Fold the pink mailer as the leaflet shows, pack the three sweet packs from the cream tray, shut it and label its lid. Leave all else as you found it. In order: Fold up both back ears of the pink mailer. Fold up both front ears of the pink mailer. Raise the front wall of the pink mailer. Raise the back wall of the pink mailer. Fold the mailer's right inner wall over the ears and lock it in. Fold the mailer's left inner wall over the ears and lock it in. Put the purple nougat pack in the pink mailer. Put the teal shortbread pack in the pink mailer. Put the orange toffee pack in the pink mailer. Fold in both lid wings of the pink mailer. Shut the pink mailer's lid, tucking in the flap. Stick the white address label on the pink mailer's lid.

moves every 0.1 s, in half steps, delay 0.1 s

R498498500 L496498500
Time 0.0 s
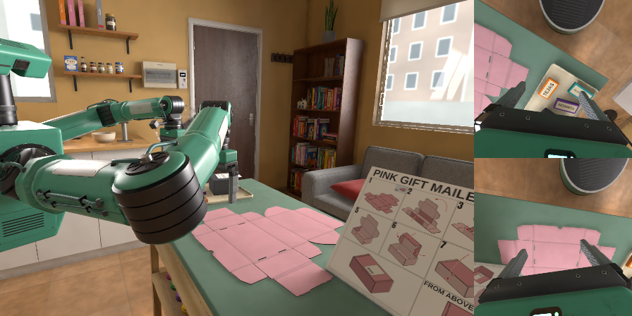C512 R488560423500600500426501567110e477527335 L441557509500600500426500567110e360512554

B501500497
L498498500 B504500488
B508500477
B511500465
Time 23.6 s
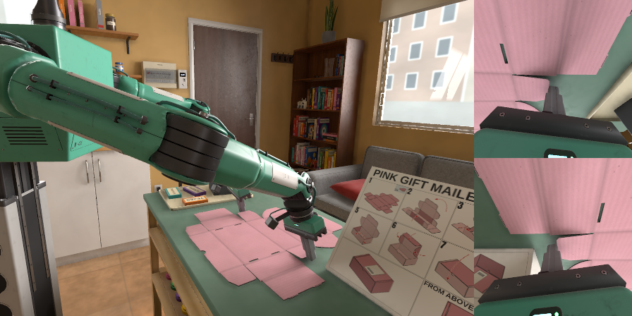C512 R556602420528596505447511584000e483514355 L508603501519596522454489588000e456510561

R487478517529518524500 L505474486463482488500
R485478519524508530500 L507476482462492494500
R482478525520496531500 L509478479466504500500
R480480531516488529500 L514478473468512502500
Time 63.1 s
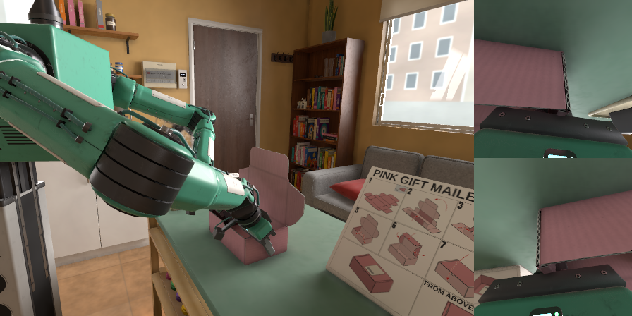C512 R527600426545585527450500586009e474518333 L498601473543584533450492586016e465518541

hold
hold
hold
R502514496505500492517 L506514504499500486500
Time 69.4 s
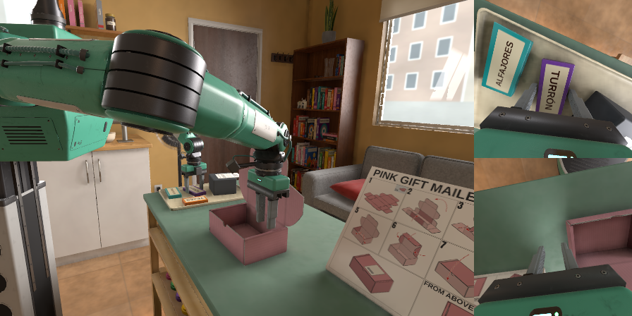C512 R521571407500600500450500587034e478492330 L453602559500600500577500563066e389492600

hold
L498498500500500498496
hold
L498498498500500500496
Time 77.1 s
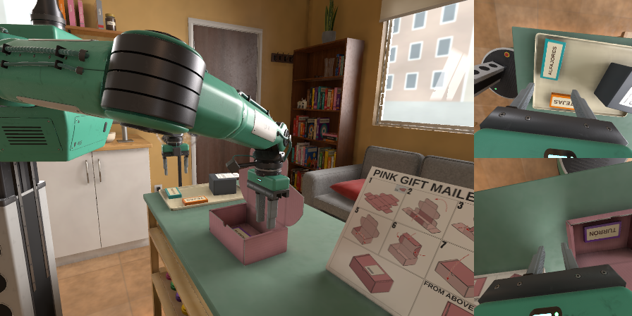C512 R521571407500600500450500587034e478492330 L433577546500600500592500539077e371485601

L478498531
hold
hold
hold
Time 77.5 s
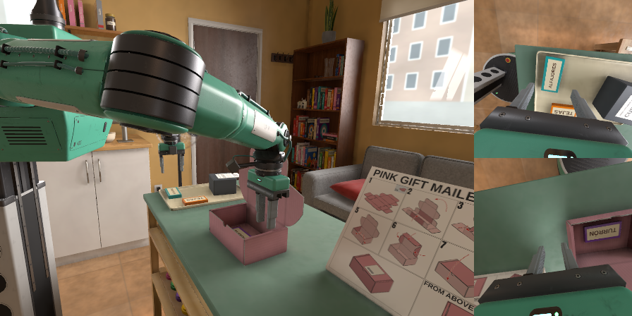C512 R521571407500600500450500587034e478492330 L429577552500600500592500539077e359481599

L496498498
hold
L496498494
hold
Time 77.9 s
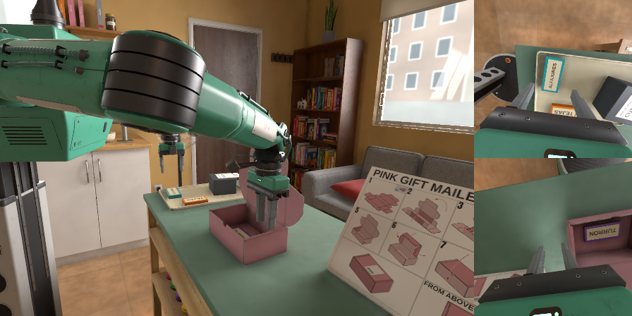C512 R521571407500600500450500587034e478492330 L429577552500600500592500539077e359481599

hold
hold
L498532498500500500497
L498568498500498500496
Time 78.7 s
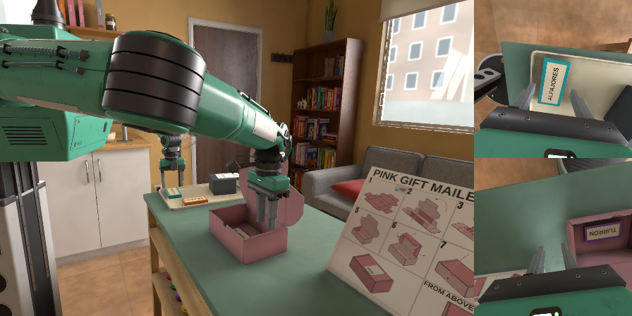C512 R521571408500600500450500587034e478492330 L429597551500600500592500540073e371486601

L496520498
L498504498
hold
L498498498502500500496
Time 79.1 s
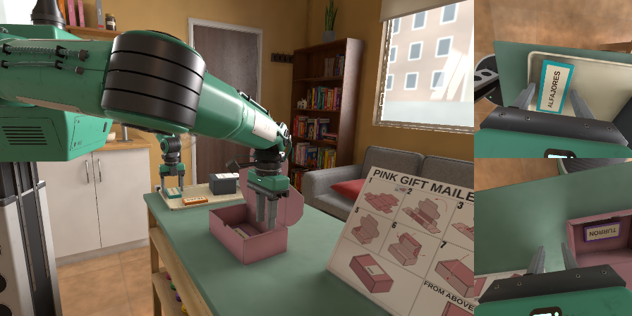C512 R521571407500600500450500587034e478492330 L429601551500600500592500540073e375488601

hold
L498498498500502500496
hold
L498498500500500500496
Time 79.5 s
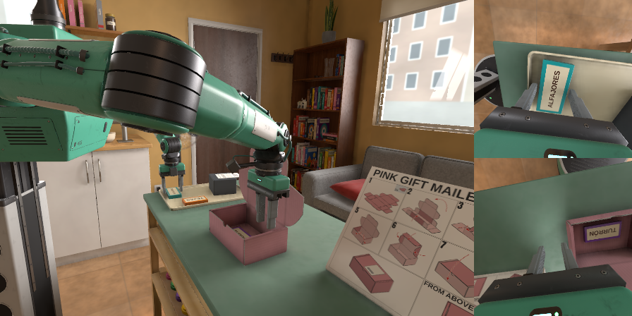C512 R521571407500600500450500587034e478492330 L429601551500600501592500539066e376488601

hold
L498498498
L498504498
L498508498500500500496
hold
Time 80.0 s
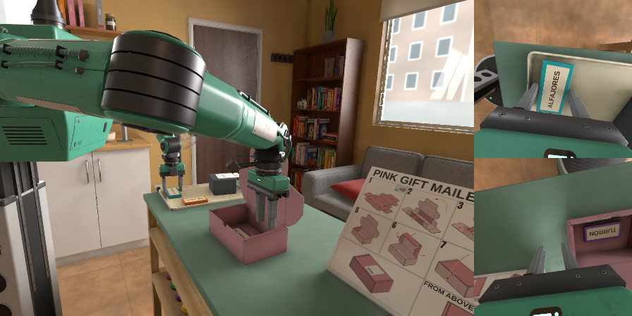C512 R521571407500600500450500587034e478492330 L429602551500600500592500539062e376488601

L498500498500500500496
hold
L498500498500500500496
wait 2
L498450498
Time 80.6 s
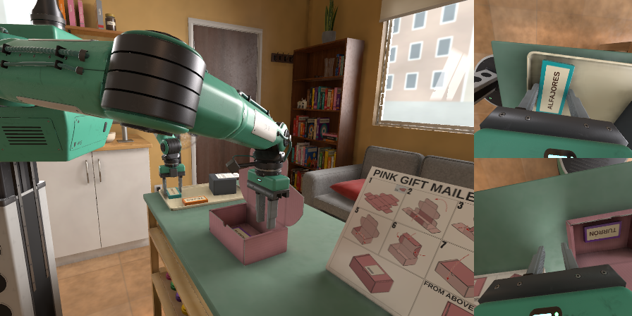C512 R521571407500600500450500587034e478492330 L429603551500600500592500539057e376488601

L500400496
L509380485e442478494
L520386465e476494496
L542418437500498500500
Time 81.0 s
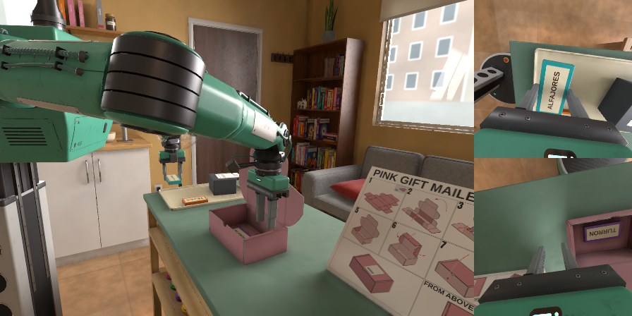C512 R521571407500600500450500587034e478493329 L430583549500600500592500539057e367484600

L564456412500496500500
L575482399500496500500e656532502
L573494395500496500500e669528485
L571496394500496500500e666522473
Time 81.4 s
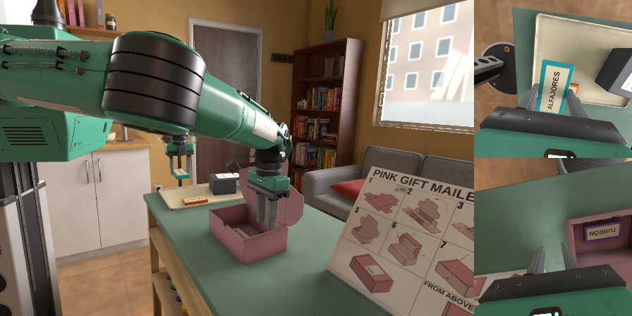C512 R522571408500600500450500587034e478493330 L444574531500600501591500542057e386489601

L569498394500494500500
L571496396
L571498394498496498500
L571498394498496498500
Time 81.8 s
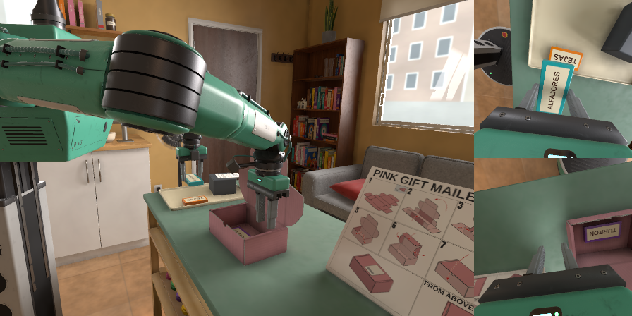C512 R521571407500600500450500587034e478492330 L460574508499600501589500545057e421494592

L571498396498496498500e618514415
L571498396500496500500
L571496398500496500500
L569498398498496498500
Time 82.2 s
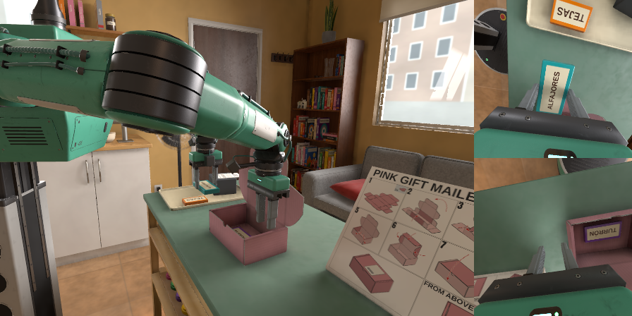C512 R521571407500600500450500587034e478492329 L476574485499600501588500548057e447498574

L569498398498496498500
L571498398
L573500399e561508396
L574514405e551510397
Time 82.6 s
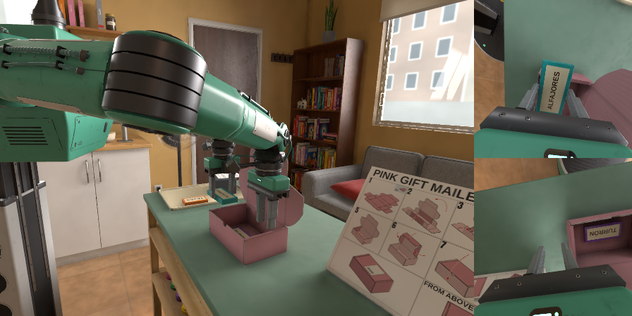C512 R521571407500600500450500587034e478492329 L492574462499600501587501550057e464502552

L570532416e539522400
L550570447e519542425
L528600478e501556454
L510596499e494552474
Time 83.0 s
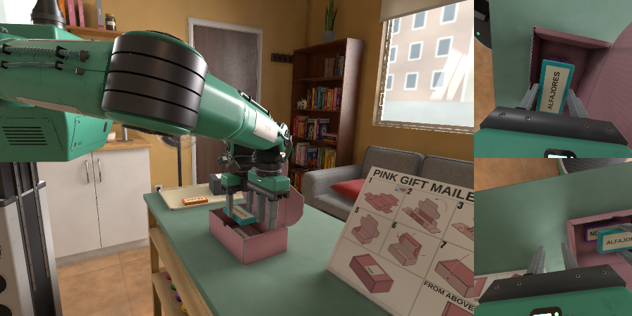C512 R521571407500600500450500587034e478492329 L505586446499600501587501550057e473507532

L502570506
L498538506
hold
hold
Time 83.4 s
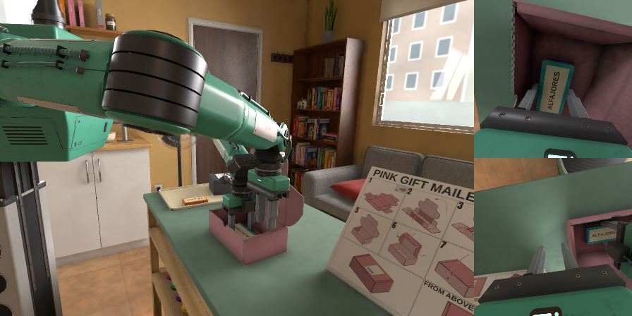C512 R521571407500600500450500587034e478492329 L506599446500600500587500550057e471515528

hold
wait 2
L500498504
hold
L500498504
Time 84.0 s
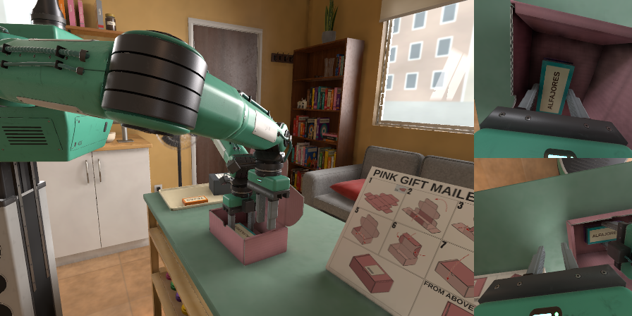C512 R521571407500600500450500587034e478492329 L506599446500600500587500550057e471515528

hold
hold
hold
L498498502500500500513
hold
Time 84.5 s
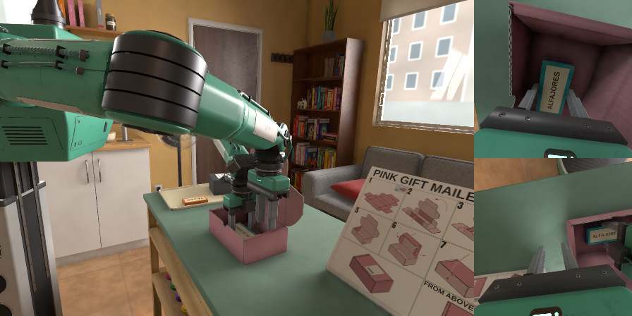C512 R521571407500600500450500587034e478492329 L507599447500600500587500550057e471515528

hold
L498498500
L498472500
L496424500
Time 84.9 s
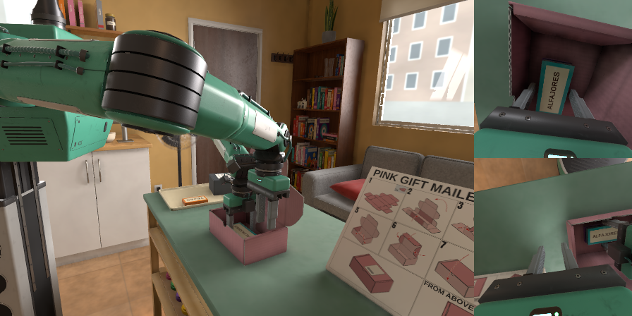C512 R521571407500600500450500587034e478492329 L507599447500600500587500550070e471515528

L485394509
L464392524e501440542
L447418551500492500500
L435454578500480500500
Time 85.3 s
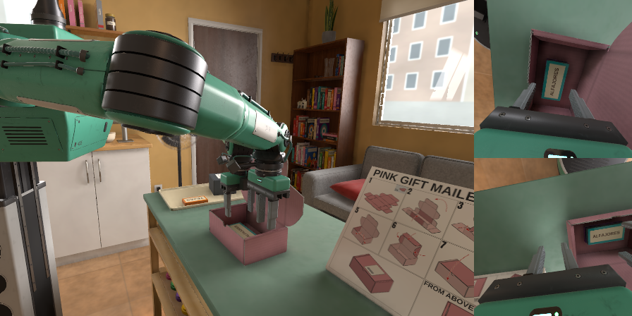C512 R521571407500600500450500587034e478492329 L503579449500600500587500550070e472505535

L428484593500462502503
L429498598500444502500
R498498502 L432502596500434502500
L432502594500432502500e432500588
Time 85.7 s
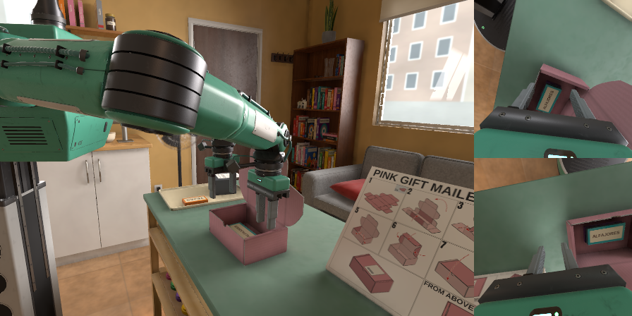C512 R521571407500600500450500587034e478492329 L489573467500600500570500571073e462502555

L434502594502432500503
L436502596502432500500
L441504598500432502500
L447506601500430502500
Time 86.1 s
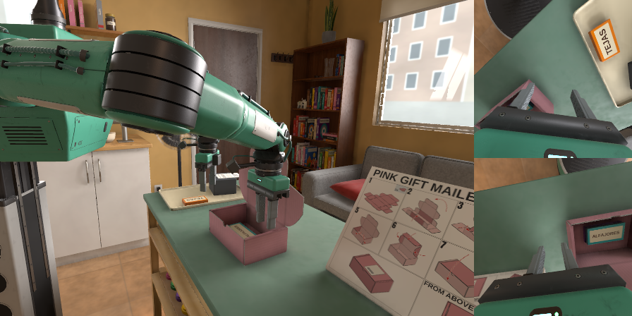C512 R521571407500600500450500587034e478492329 L475574488500600500525500597076e445502575

L453508603500432500500
L455508605500432500500e390480563
L459508604500444500500e394472551
L464508598502468500500
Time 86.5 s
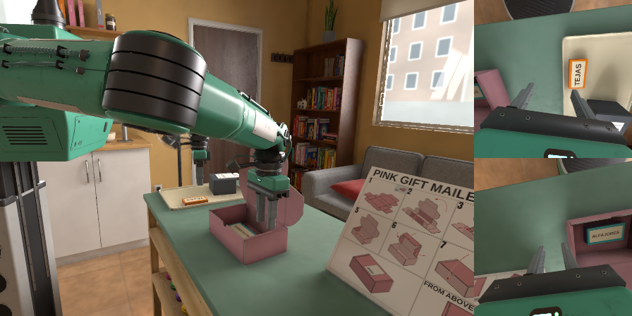C512 R521571407500600500450500587034e478492330 L465576511500600499473501596076e421500591

L473506572502488500500
L486502531
hold
L500498498
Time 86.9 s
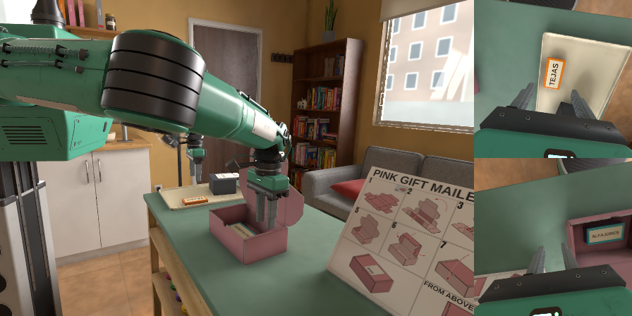C512 R521571408500600500450500587034e478492330 L459577527500600500459500591076e404496597

L500498498500500500500
hold
L494516500500500500496
L492550499
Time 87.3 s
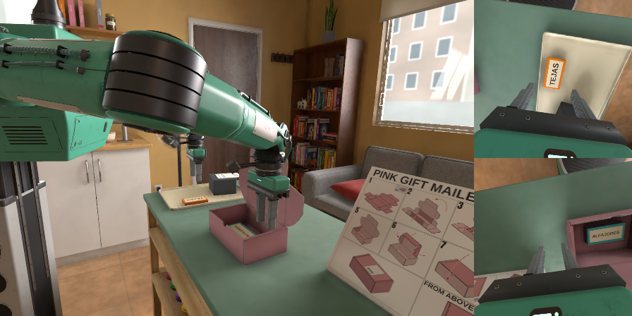C512 R521571407500600500450500587034e478492330 L459577526500600500459500591076e404496597

L492576497500500500496
L494586498
L496578500
L496558500e521520489
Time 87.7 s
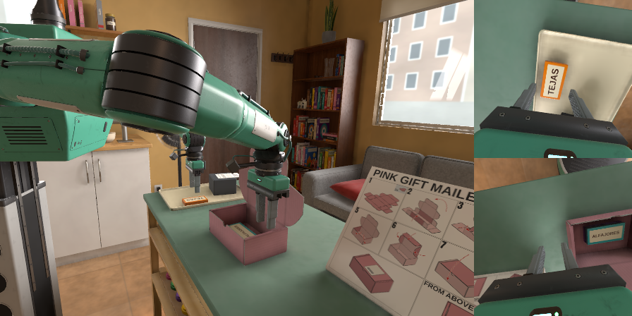C512 R521571407500600500450500587034e478492330 L458592526499600500459500591069e407501596

L496534500500500498496
L498512502
L496504502500498500496
L498504502
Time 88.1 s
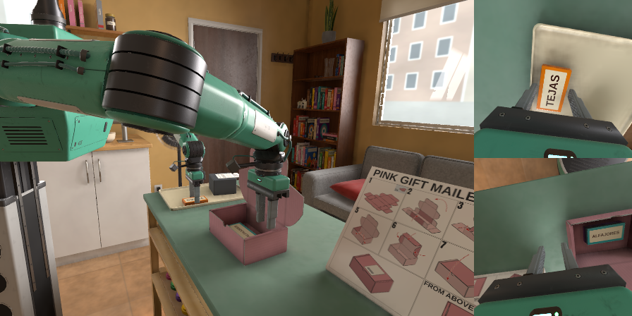C512 R521571407500600500450500587034e478492330 L458601527500600499459500591065e409504595

L498506500502500500496
hold
hold
hold
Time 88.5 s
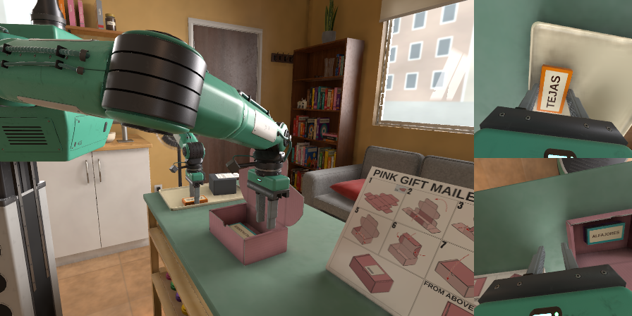C512 R521571407500600500450500587034e478492330 L458603527499600500458500591057e409505594

L498498498500500500496
hold
L498498498500500500496
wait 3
L498498500500500500506
L498490500
L500446498
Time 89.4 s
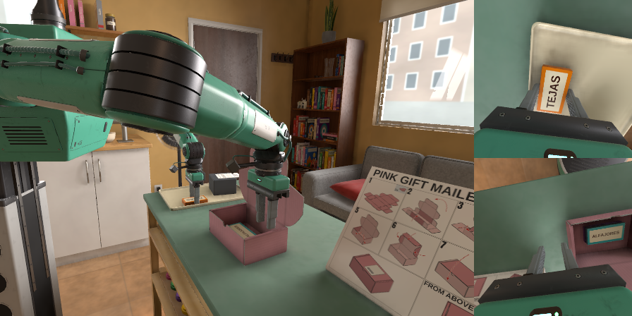C512 R521571407500600500450500587034e478492330 L457603527499600500458500591055e409505594

L500398494500504498500
L505380478500518500500
L513390459500534500500
L527422426500552500500e574490477
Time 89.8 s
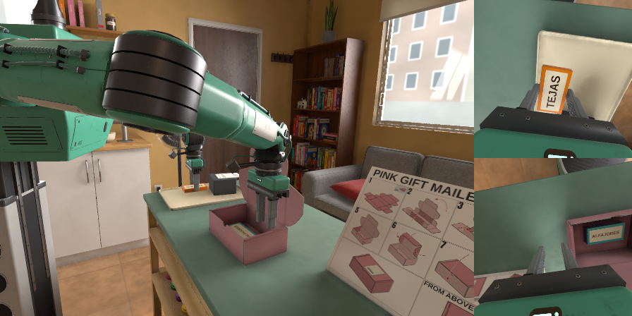C512 R521571408500600500450500587034e478492330 L458585525500600500463500593055e406499596

L539460396500566502500
L546484385500572502500
L548496383500572500500
L550498385500572498500e620516418
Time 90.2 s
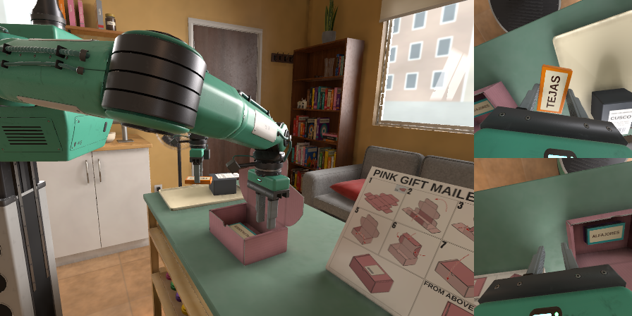C512 R521571407500600500450500587034e478492330 L466574506499600500509500600055e427500588

L555498389500572498500e612506411
L563496394498572500500e600500406
L567498396498570500500
L571498396500566498500
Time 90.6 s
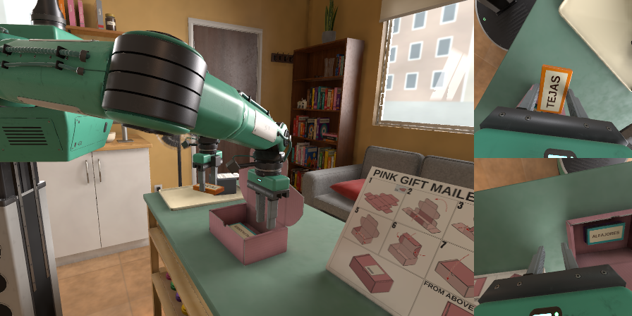C512 R521571407500600500450500587034e478492330 L479574481499600500560500580055e452502569

L571498396500556498500
L575502397498532498500
L575514401498510498500e551510393
L565548424
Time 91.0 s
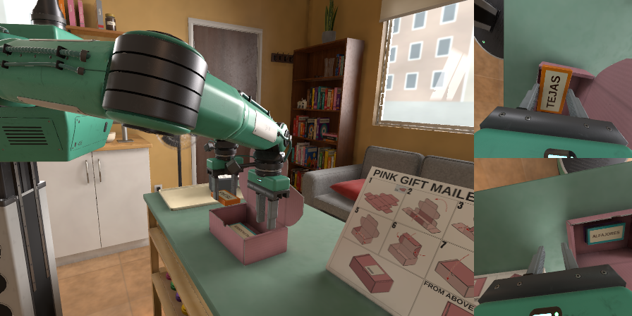C512 R521571407500600500450500587034e478492329 L495574458499600500587500550055e467503546

L549580451
L527588480
L508574499
L498542506
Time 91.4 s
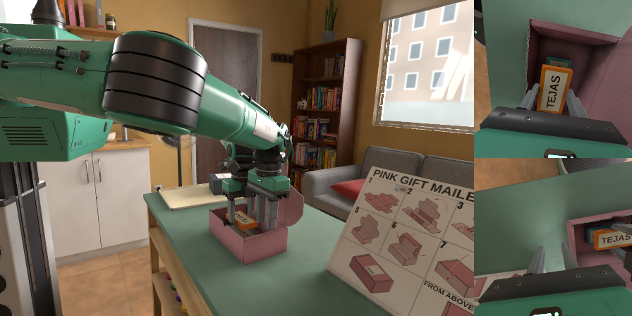C512 R521571407500600500450500587034e478492329 L506589445499600500587500549055e472511529

hold
L498498504500500500500
hold
hold
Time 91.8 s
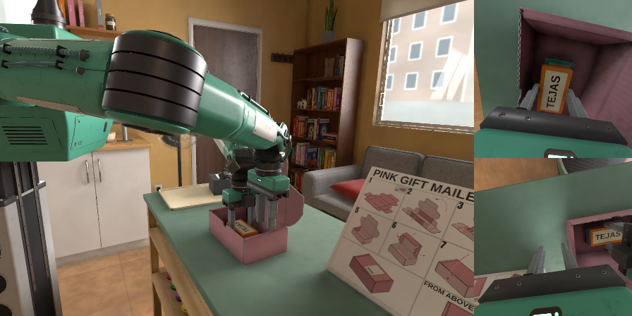C512 R521571407500600500450500587034e478492329 L506594446500600500587500549055e471514529

L498500502500500500513
hold
hold
hold
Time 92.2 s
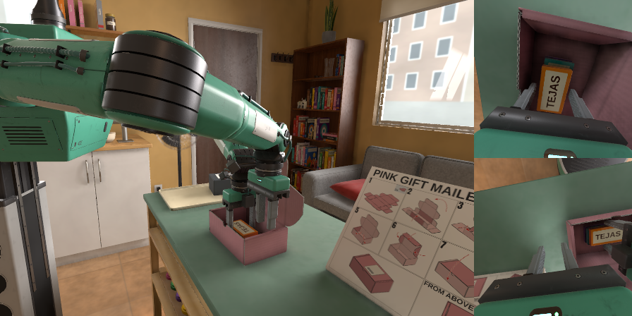C512 R521571407500600500450500587034e478492329 L506595446500600500587500549068e471514529

L498490502
L496448502e508470507
L490406507500498500500e509448521
L466398526500496500500e499446544
L443416546500488500496
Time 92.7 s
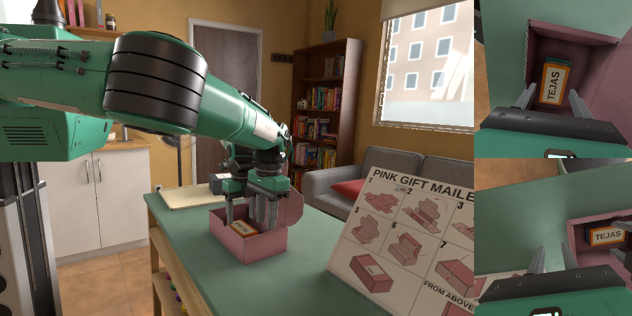C512 R521571407500600500450500587034e478492329 L506584446500600500587500550068e472508531

L442446556500454500500
L450472559500418502496
L454486557500402502500
L456488555500398500496e466506558
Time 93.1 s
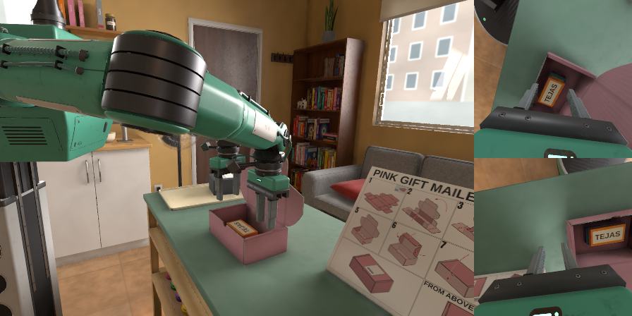C512 R521571407500600500450500587034e478492329 L494571457500600500565500576061e467503546

L454490555500398500500e464504556
L454488555500398502496e460508556
L456488555500398502500e456510557
L459490551500406500496e459508549
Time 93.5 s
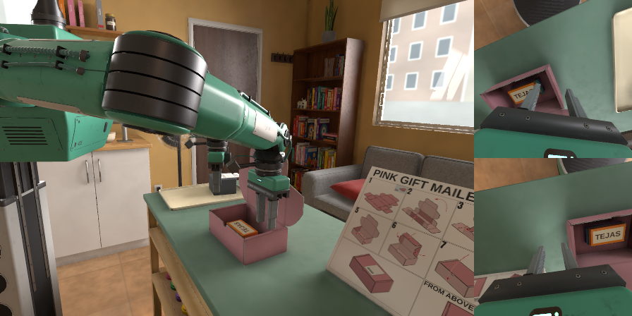C512 R521571407500600500450500587034e478492329 L485569470500600500493500600053e459504559

L474494532500442500500
L491496511500480500496
L498498500
L498500498500500500496
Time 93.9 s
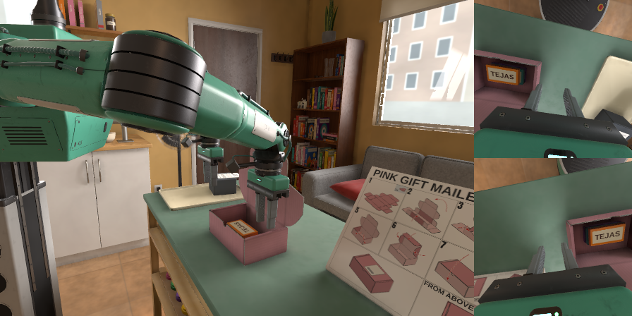C512 R521571407500600500450500587034e478492329 L479568477500600499450501587045e453505566

hold
L498498500500500500496
hold
R502494498504494498500 L502492502500508500500
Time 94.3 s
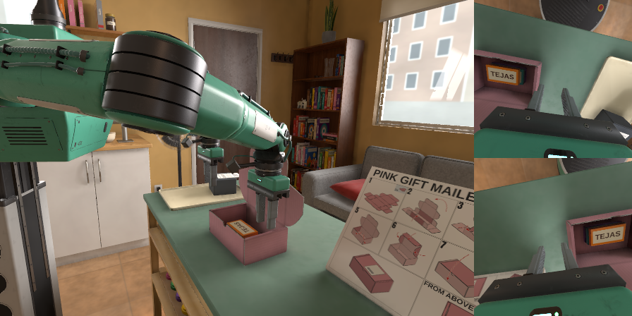C512 R521571407500600500450500587034e478492329 L479568477500600499450500587037e453505566

R514482495516470497500 L513472509500530500500
R527470492528448494500 L523450516500552500500
R533464488533438492500 L527442520502562500500
R533464490533436492500e480508471 L527442520502564500497
